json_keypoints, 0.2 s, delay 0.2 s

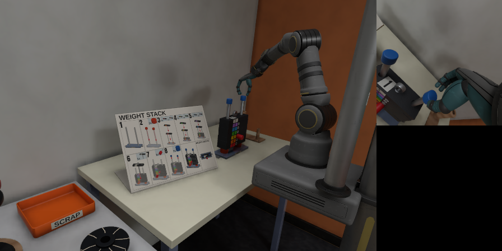R 482 -240 312, 1 0 -100, 100 -1 1, 32, tips 13 16 104, 18 62 105, 3 61 105. Base. Camera -158 903 515, 63 -71 -30, -74 -67 5
{"arm": {"points": [480.8, -239.8, 432.4, 455.5, -240.2, 312.2, 507.9, -240.5, 312.6], "thumb": [12.8, 16.4, 104.2], "index": [17.7, 61.6, 105.3], "middle": [3.4, 61.3, 105.0]}, "base": [0.0, 0.0, 0.000]}

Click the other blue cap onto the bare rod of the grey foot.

{"arm": {"points": [480.8, -239.9, 432.2, 466.7, -240.4, 312.1, 496.7, -240.6, 312.3], "thumb": [12.8, 27.3, 104.2], "index": [17.7, 51.4, 105.4], "middle": [3.4, 49.5, 105.0]}}
